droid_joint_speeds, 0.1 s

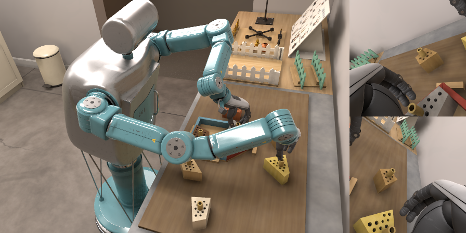R joints 94 9 -41 43 71 -84 -42, 700 -100 122, 0 0 -100, 42 91 0, 30, tips 15 24 124, 24 69 126, 7 69 125. L joints 121 6 -102 98 75 -102 132, 529 28 101, 2 -2 -100, -74 -67 -1, 28, tips 16 -26 125, 24 -68 125, 7 -68 125. Torso joints 174. Base. Camera 637 -829 845, -30 71 -63, 94 33 -7

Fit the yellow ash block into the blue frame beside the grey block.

[0.00, 0.00, 0.00, -0.01, 0.00, 0.00, 0.00, 0.69, 0.000, 0.000, 0.000, 0.000, 0.000, 0.000, 0.000, 0.000, 0.000, 0.16, 0.03, 0.17, -0.06, 0.14, -0.13, -0.15, 0.67, 0.000, 0.000, 0.000, 0.000, 0.000, 0.000, 0.000, 0.000, 0.000, 0.000, 0.000, 0.000, 0.00]
